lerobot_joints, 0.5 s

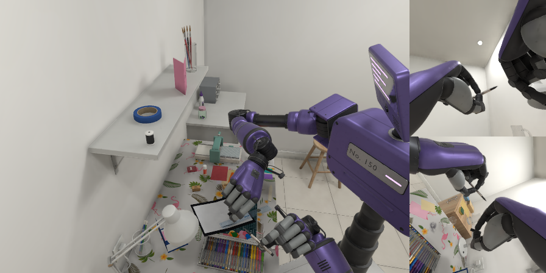R joints 74 51 -68 138 31 -58 26, 704 -125 288, 64 6 -77, 41 81 41, 0, tips 29 66 196, 32 95 198, 12 78 112, -18 73 101, -38 72 91. L joints 37 11 -73 116 -93 -95 85, 673 67 343, 98 21 -2, 5 -35 -94, 0, tips 30 -67 196, 32 -92 198, 12 -79 110, -17 -75 98, -39 -74 89. Torso joints 393. Camera 1043 527 1149, -28 -79 -54, -94 34 -1
{"right_j1.pos": 73.9, "right_j2.pos": 51.3, "right_j3.pos": -67.8, "right_j4.pos": 137.6, "right_j5.pos": 30.6, "right_j6.pos": -58.3, "right_j7.pos": 25.8, "right_grip.pos": 0, "right_thumb_x.pos": 29.1, "right_thumb_y.pos": 66.2, "right_thumb_z.pos": 195.6, "right_index_x.pos": 31.8, "right_index_y.pos": 94.6, "right_index_z.pos": 198.3, "right_middle_x.pos": 11.6, "right_middle_y.pos": 77.6, "right_middle_z.pos": 112.4, "right_ring_x.pos": -17.8, "right_ring_y.pos": 73.5, "right_ring_z.pos": 100.7, "right_little_x.pos": -38.0, "right_little_y.pos": 72.1, "right_little_z.pos": 91.5, "left_j1.pos": 36.8, "left_j2.pos": 10.8, "left_j3.pos": -73.4, "left_j4.pos": 116.1, "left_j5.pos": -92.6, "left_j6.pos": -95.3, "left_j7.pos": 84.8, "left_grip.pos": 0, "left_thumb_x.pos": 30.1, "left_thumb_y.pos": -67.2, "left_thumb_z.pos": 196.3, "left_index_x.pos": 31.8, "left_index_y.pos": -92.2, "left_index_z.pos": 198.3, "left_middle_x.pos": 11.6, "left_middle_y.pos": -79.0, "left_middle_z.pos": 109.8, "left_ring_x.pos": -17.5, "left_ring_y.pos": -74.9, "left_ring_z.pos": 97.6, "left_little_x.pos": -39.1, "left_little_y.pos": -73.6, "left_little_z.pos": 88.5, "t1.pos": 392.5}

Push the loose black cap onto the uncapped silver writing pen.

{"right_j1.pos": 80.4, "right_j2.pos": 34.0, "right_j3.pos": -63.7, "right_j4.pos": 131.5, "right_j5.pos": 28.4, "right_j6.pos": -84.3, "right_j7.pos": 44.2, "right_grip.pos": 0, "right_thumb_x.pos": 29.3, "right_thumb_y.pos": 69.7, "right_thumb_z.pos": 194.4, "right_index_x.pos": 32.7, "right_index_y.pos": 89.7, "right_index_z.pos": 195.5, "right_middle_x.pos": 11.6, "right_middle_y.pos": 77.2, "right_middle_z.pos": 112.7, "right_ring_x.pos": -18.2, "right_ring_y.pos": 73.9, "right_ring_z.pos": 100.1, "right_little_x.pos": -37.2, "right_little_y.pos": 72.1, "right_little_z.pos": 91.5, "left_j1.pos": 36.8, "left_j2.pos": 11.0, "left_j3.pos": -73.2, "left_j4.pos": 116.3, "left_j5.pos": -92.2, "left_j6.pos": -95.0, "left_j7.pos": 84.6, "left_grip.pos": 0, "left_thumb_x.pos": 32.4, "left_thumb_y.pos": -87.9, "left_thumb_z.pos": 185.2, "left_index_x.pos": 33.9, "left_index_y.pos": -79.9, "left_index_z.pos": 193.0, "left_middle_x.pos": 10.8, "left_middle_y.pos": -78.6, "left_middle_z.pos": 110.1, "left_ring_x.pos": -17.7, "left_ring_y.pos": -75.2, "left_ring_z.pos": 97.4, "left_little_x.pos": -38.4, "left_little_y.pos": -73.7, "left_little_z.pos": 88.4, "t1.pos": 392.3}
